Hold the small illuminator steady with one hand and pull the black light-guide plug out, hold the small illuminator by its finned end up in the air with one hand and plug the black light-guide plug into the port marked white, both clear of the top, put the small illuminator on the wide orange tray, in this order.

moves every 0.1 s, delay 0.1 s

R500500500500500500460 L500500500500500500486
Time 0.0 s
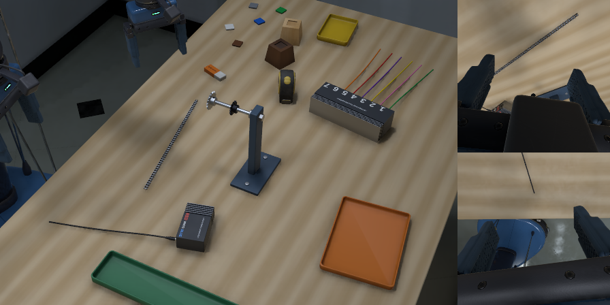C544 R413699466516599497468502405094e341668508 L467711545507600495592495540094e400673594

R504502504500498499460 L502498500500506500500
R510505510500496497460 L505496499500516499500
R515509517499493494500 L508495498500527498500
R521511524499490492460 L511493498500536498500
R524513529499489491460 L512492499500543497500
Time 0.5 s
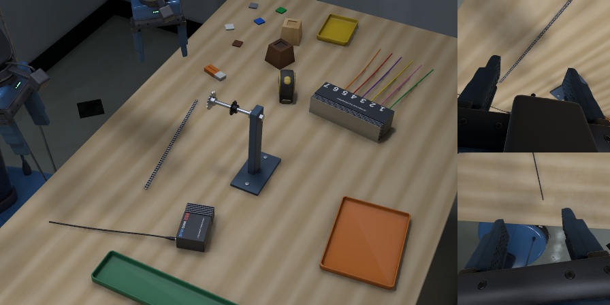C544 R418702472522598498476503403060e340669510 L470709544507599492599494510080e402673593

R525514532499488491467 L511492499500546496500
R525514534500488491500 L510492500500547495500
R525513535500489490500 L509492501500547494500
R525512535500490490500 L507492502500547494500
R524512536500490490500 L505493504500547493500
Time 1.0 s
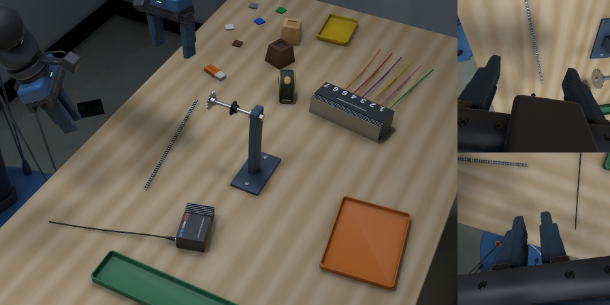C544 R432709490538592503498504400020e337670516 L476705544507599486570486430080e406672591

R524512536500490490500 L503494506500547492500
R524511536501490490500 L501494508501547491500
R524510535501491490500 L499494509501547491500
R524509534501492490500 L497495510501547491500
R523509533501492490500 L494496512501547490500
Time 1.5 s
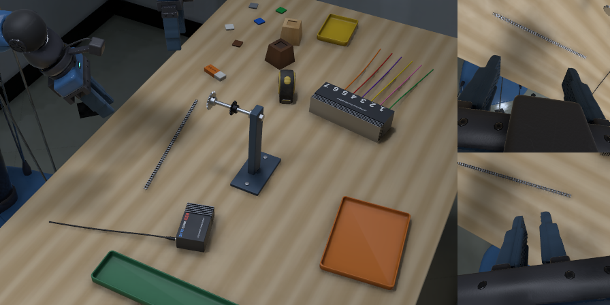C544 R446716509553584512517503402020e336671519 L476702548507598481487482403080e406672593

R522509532501493490500 L493495514501547489500
R520509531501494490500 L492495514501546489500
R518508529501494491500 L491496514501543489500
R515506524501495493500 L491497513501537490500
R512504518501496494500 L494498510501529492500
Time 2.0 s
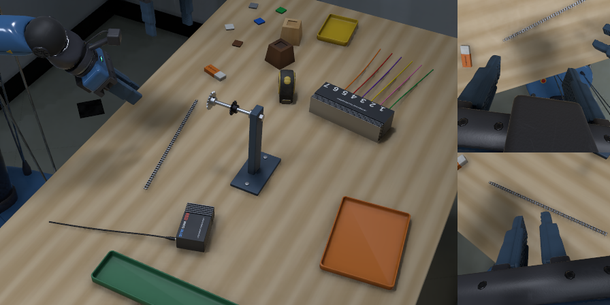C544 R457721526564574521530501404020e339670522 L472699556509596475415494447080e399673597

R507502511500498496500 L496499506501519495500
R502501505
hold
R500500499
R500500499
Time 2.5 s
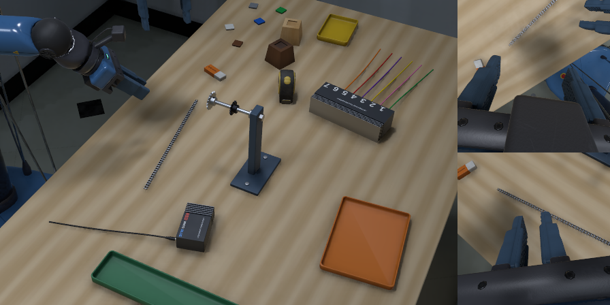C544 R459721530567571522532500405020e341670523 L471699558509596474405500468080e396673598

B502502496
B507506487
B514511474
B520515462
B526519452
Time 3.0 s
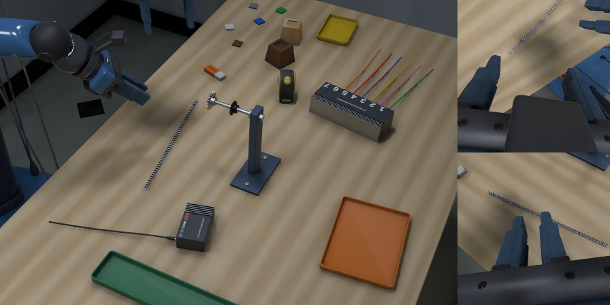C544 R462721521569571517525499403020e344670522 L475698548507596473403500475080e404673593

B531523443
B535526436
B537527433
B537526432
B536526433
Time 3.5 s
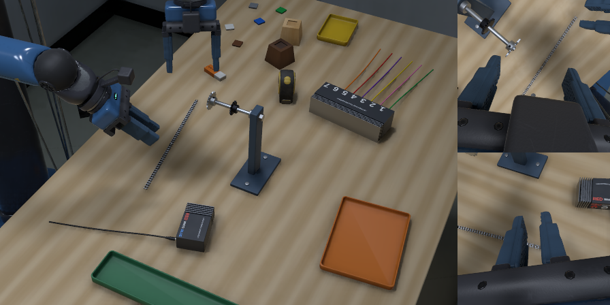C544 R468722491570571502504500400020e352670518 L487699514501596473400500496080e425673577

B534525436
B530522443
B525518452
B520515463
B513511475
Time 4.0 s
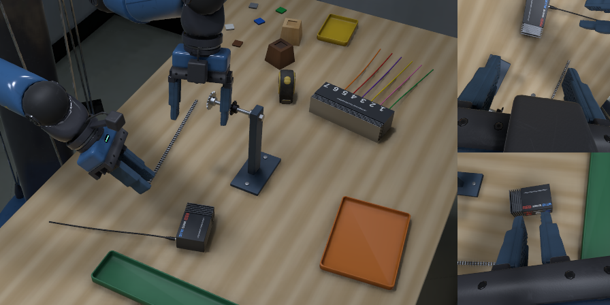C544 R467722461569571487482500402020e359670512 L491699479495596473402500517080e444673553

B506505488
hold
hold
hold
hold
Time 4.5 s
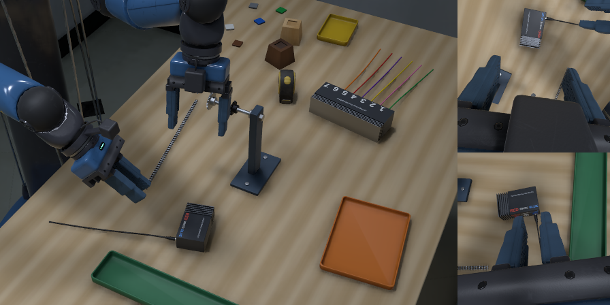C544 R466721457569571485479500402020e361670511 L490699475495596473402500521080e447673547

hold
hold
R500503500e500503500 L500503500e500503500
R499509501e500510500 L499509501e500510500
R499517501e500517500 L499517501e500517500
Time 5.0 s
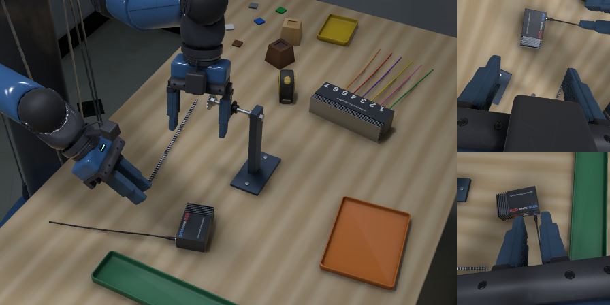C544 R466723456569571485479500402020e361670511 L490700474494596473402500521080e447674547

R500523500e501520500 L500523500e499520501
R501525499e501520499 L500525500e499520502
R500523500e500520500 L500523500e499520501
R500520500e499520500 L500520500e500520500
R500518500e500520500 L500518500e501520499
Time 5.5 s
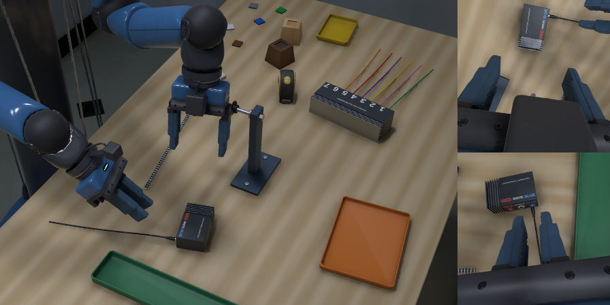C544 R466735457569571485479500402020e361680511 L490713474494596473402500520080e446684548

R500514500e499521500 L500514500e502520498
Re499514501 Le502513498
L500501500
hold
hold
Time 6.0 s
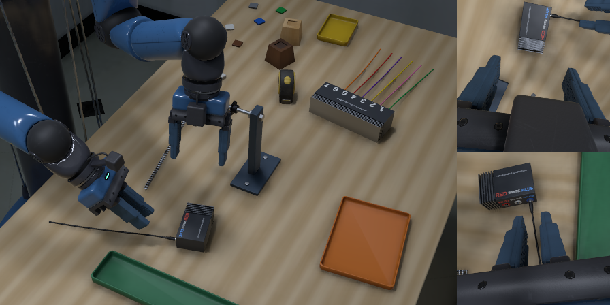C544 R466740456569571485479500402020e361688511 L490717474495596473402500521080e447692547

hold
R511510500500499500500 L500509499
R521519499 L501519497
R518519499500499500500 L502530495
R509516500 L501539494499499500500
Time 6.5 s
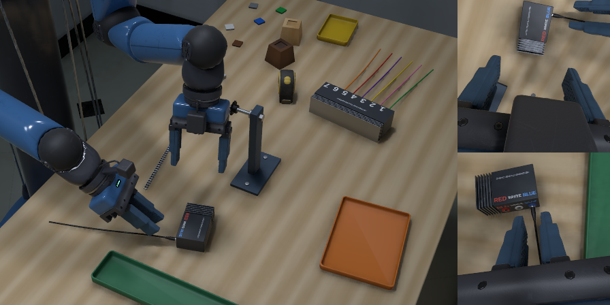C544 R472745456569571486480500402020e365686508 L490723473495596473402500520080e446692548

R503509500 L500546494
L499549493
R499500501 L498548494
L499543494
L500526496500500500500
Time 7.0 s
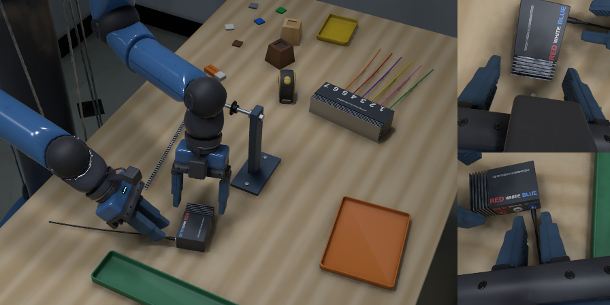C544 R473749456569571486480500402020e368685507 L490749470494596473402500520080e445692550

L500508499
hold
hold
hold
hold
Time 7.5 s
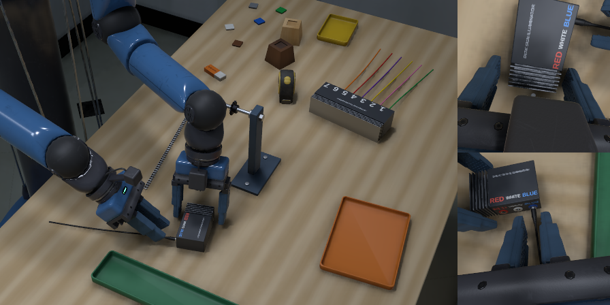C544 R473749456569571486480500402020e368685507 L490753469494596473402500520080e446692549

R503502499 L500500500500500500460
R505504499 L500500500500500500460
R506506498 L500500500500500500460
R507506498
R507506499 L500500500500500500460
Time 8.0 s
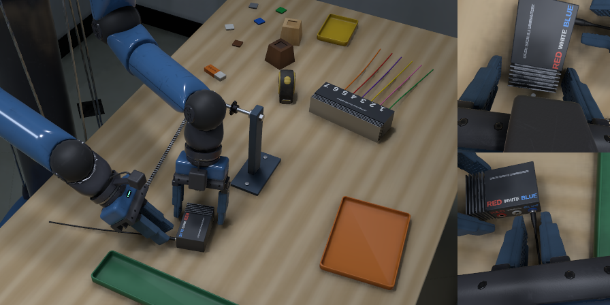C544 R475751456569571486480500402020e370684506 L490753469494596473402500520070e445692549

R505505499 L500500500500500500460
R502502499 L500500500500500500490
R501500499 L500500500500500500490
L500500500500500500490
R500500500
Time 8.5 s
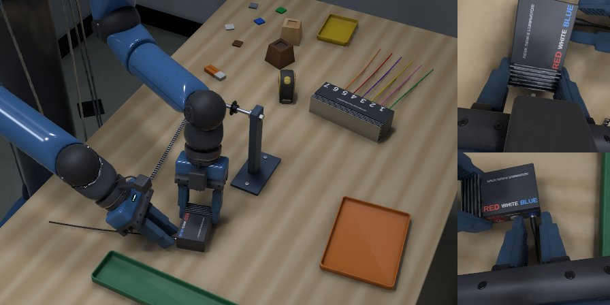C544 R477753455569571486480500402020e374682504 L490753469494596473402500520054e445692549

hold
hold
hold
R500500500500500500480
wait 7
R497499501
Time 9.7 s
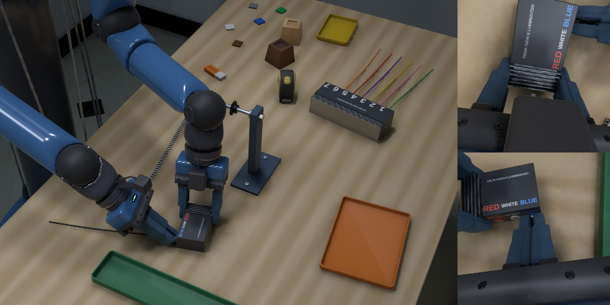C544 R477753455569571486480500402005e374682504 L490753469494596473402500520054e446692549

R495500501
R491500502
R486499503
R484499503
R486497503 L501497500
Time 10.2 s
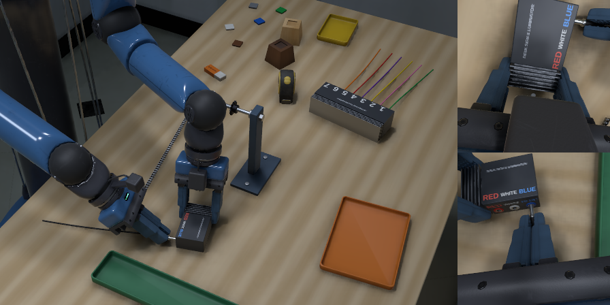C544 R473752456569571486480500402005e370684506 L490753469494596473402500520054e445692549

R492482503 L501481499
R497465503 L502463496
R503453500 L504452492
R508451498 L506450488
R511462495 L508462485
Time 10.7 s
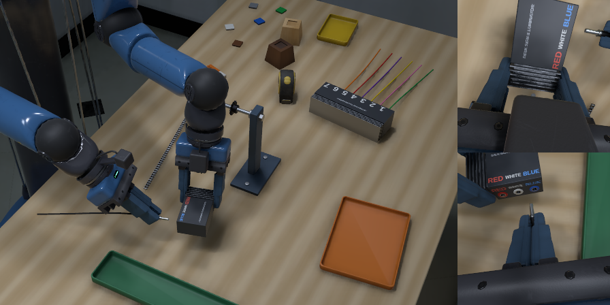C544 R471736457569571486480499402005e364687509 L491737467495596473402500520054e447692547

R513478493 L508477485
R513490494 L505489491
R510497497
R505499500
L499499501
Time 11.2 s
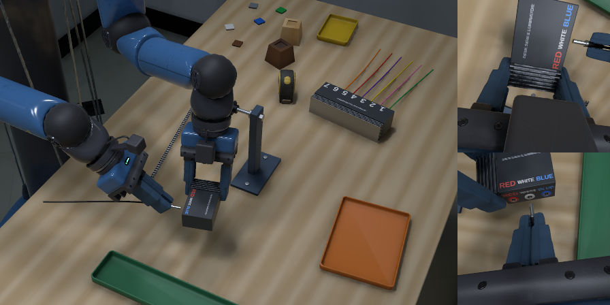C544 R477728454569571486480500402005e369685506 L494728462494596473402500520054e452691541

hold
hold
hold
hold
R502500499500500499500
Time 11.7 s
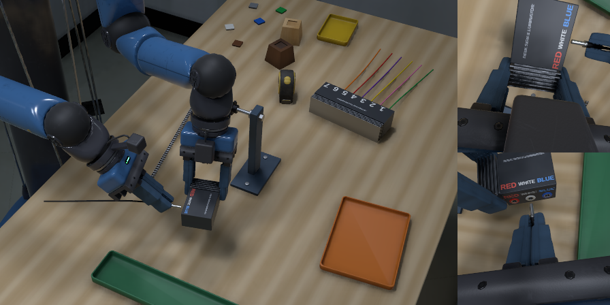C544 R477728454569571486480500402005e369685506 L494728462494596473402500520054e452691541

R503499499
R504499499
R505500499
R506500499
R506500499
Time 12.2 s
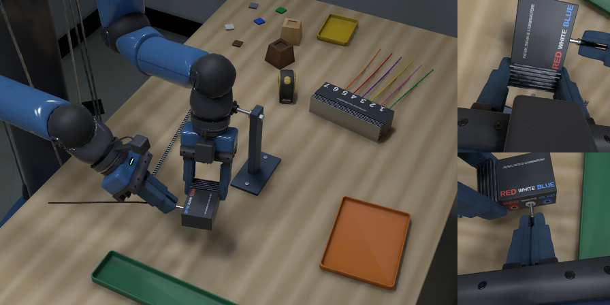C544 R479728454570570486480500402005e371684506 L494728462495596473402500519054e452691541

R504499499
hold
R501499500
hold
hold
R505499499
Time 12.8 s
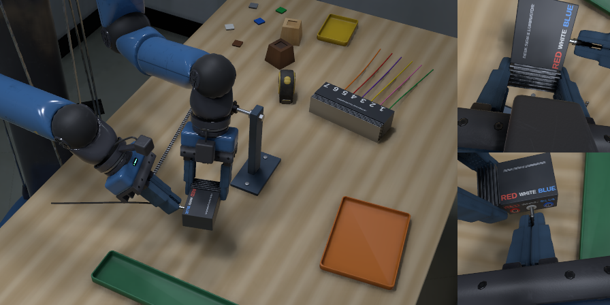C544 R480728454569571486480500402005e372683505 L494728462495596473402500519054e452691541

R510499498
R511499498
R510499498
R508499498
R504499499
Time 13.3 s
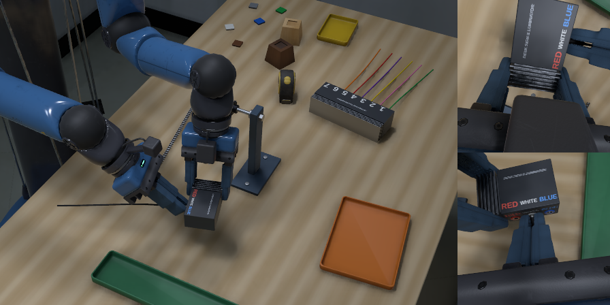C544 R484728453569571486480500402005e375682503 L495728462496596473402501518054e452691541

R498499501
R494499502
R496499501
hold
hold
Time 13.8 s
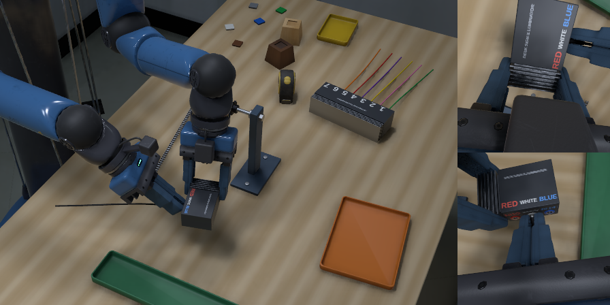C544 R482728453570570486480500402005e374682504 L494728462494596473402500520054e452691541

R499499500500500499515
hold
R499499500500500500500
hold
hold
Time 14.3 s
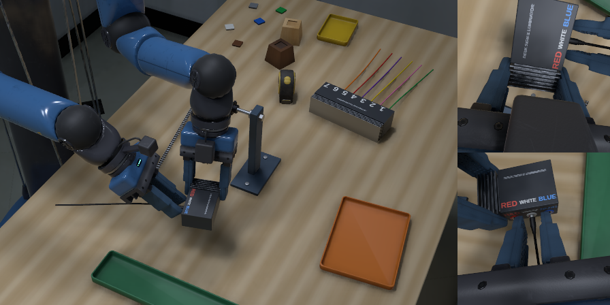C544 R482727453570570486480500402020e373683504 L494728462494596473402500520054e452691541

R500500501
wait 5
R499500500
hold
hold
hold
R493491502
R487482503 L502499499500499500500
R485479503 L511499493500493500500
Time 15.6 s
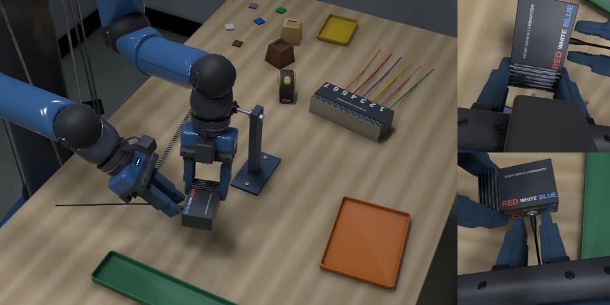C544 R481726453570570486480500402020e372683505 L494728462494596473402500520054e452691541

R487479503 L524499487499486500500
R488479503 L541501485499482500500
R490481502 L553502487500479500500
R494489501 L561503492500478500500
L564505498500479499500
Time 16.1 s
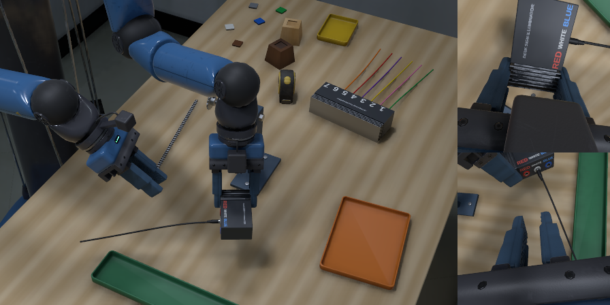C544 R473715455570570486480500402020e367686507 L511729456501596473400499493054e460689532

L564507503499481499500
L564509506499482499500
R500499501 L563512509500482499500
L561516510500483499500
L555522511500485499500
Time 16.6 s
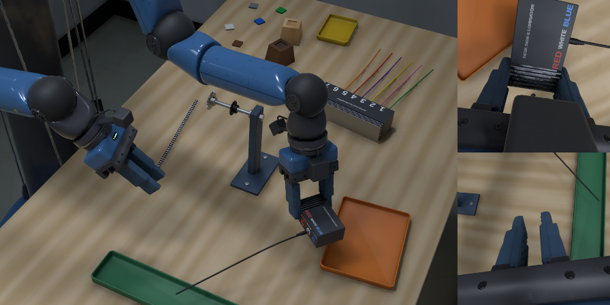C544 R473714455570570486480500402020e366686507 L546734458511596475409499458054e478681523

L547527510500486499500
L531529508499490499500
L516526505499494499500
L505519502
L501511500500499500500
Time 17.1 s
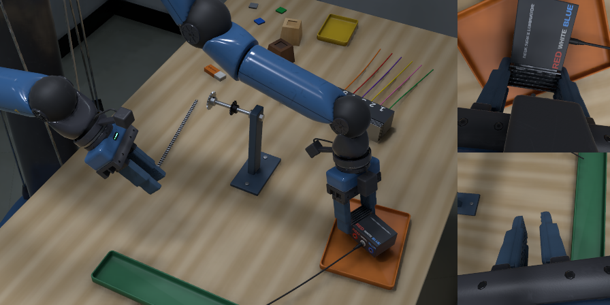C544 R473714455570570486480500402020e367686507 L567749462516596478421499439054e493670518

L499505500
hold
hold
hold
L499501501500500500519
hold
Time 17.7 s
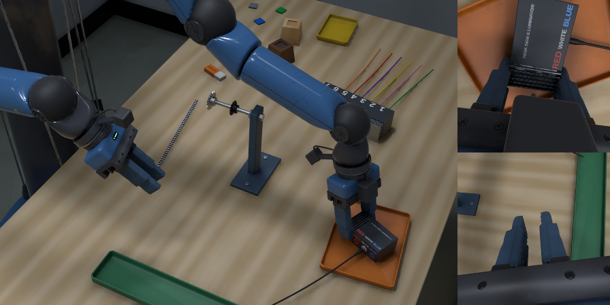C544 R473714455570570486480500402020e367686507 L567752462517596478421500438054e495669517

hold
hold
hold
hold
hold
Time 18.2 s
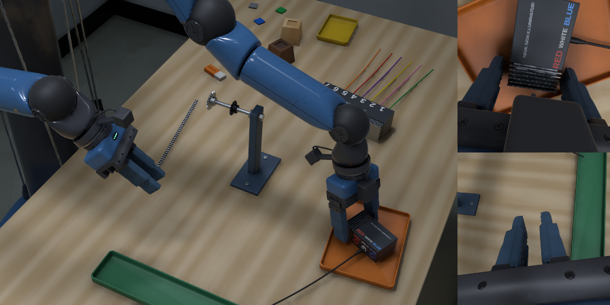C544 R473714455570570486480500402020e367686507 L567752462517596478421500438073e495669517

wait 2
L499487502
L497473505
L494459507
L492449509
L493447509
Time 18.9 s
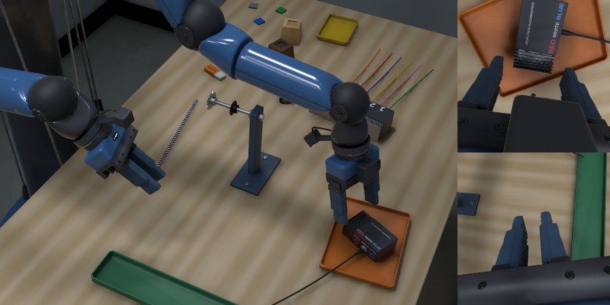C544 R473714455570570486480500402020e367686507 L566739464517596478421500438073e490674521

L495454507
L497474504
L499492501
hold
hold
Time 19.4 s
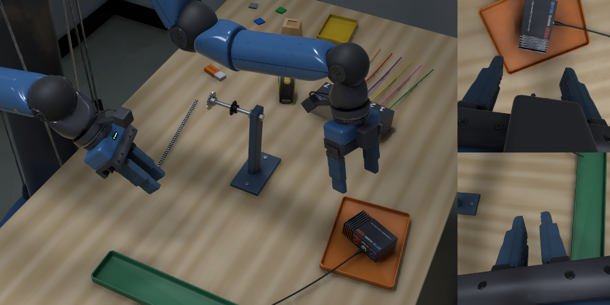C544 R473714455570570486480500402020e367686507 L564723467517596478421500438073e487677523

hold
hold
L499498500
hold
hold
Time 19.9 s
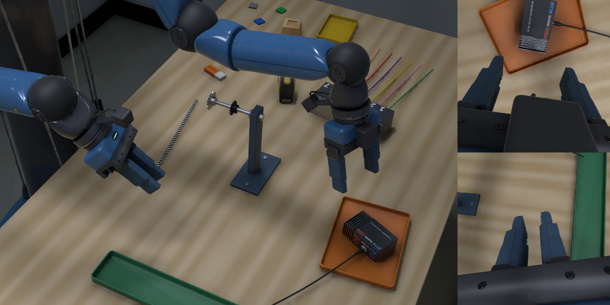C544 R473714455570570486480500402020e367686507 L563723467517596478421500438073e487676523

hold
hold
hold
hold
hold
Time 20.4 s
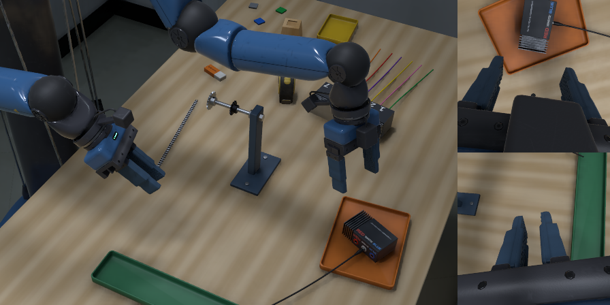C544 R473714455570570486480500402020e367686507 L563723467517596478421500438073e487677523

hold
hold
